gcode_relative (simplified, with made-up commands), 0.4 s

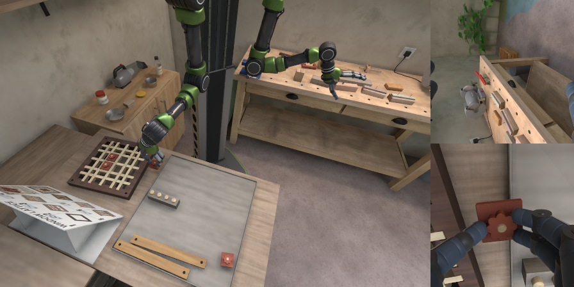R 207 -488 83, 5 5 -100, 72 69 7, 23, tips 0 -23 144, 12 17 145, -12 17 146. L 402 521 317, 66 62 -42, -31 -28 -91, 126, tips 0 75 145, 12 -74 147, -12 -74 147. Base. Camera 835 -545 882, -56 35 -75, 49 87 4

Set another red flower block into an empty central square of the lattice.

T1 G91 G1 X-44.2 Y-83.8 Z0.5 A-0.2 B0.4 C1.8 S8.8
T2 G91 G1 X0.1 Y-0.3 Z0.1
